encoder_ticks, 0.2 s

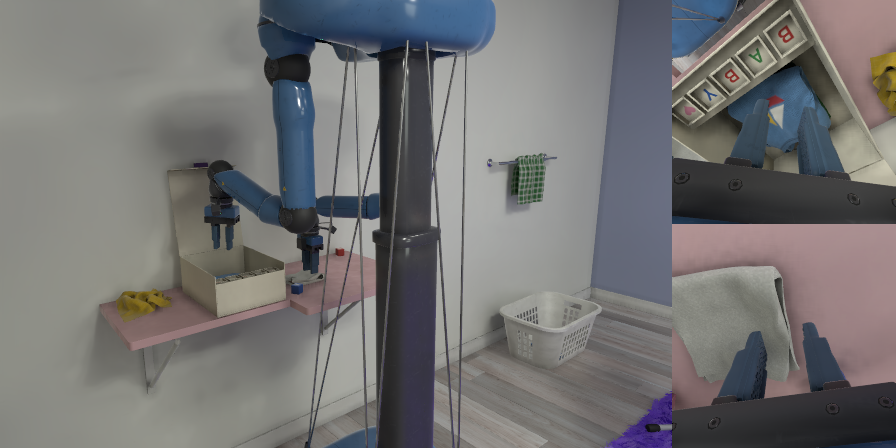R joints -32 -1 90 0 -89 -58, 386 -31 57, 0 0 -100, -100 0 0, 36. L joints 15 -9 123 2 -109 -59, 388 287 196, 8 0 -100, 71 70 6, 30. Torso joints 824. Base. Camera -953 864 556, 78 -59 -21, -60 -80 -1
1684,2036,3077,2045,1039,1388,36,2214,1949,3448,2065,805,1372,30,824,0,0,2048

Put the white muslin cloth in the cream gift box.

1685,2039,3059,2045,1053,1387,36,2214,1949,3448,2065,805,1372,30,824,0,0,2048
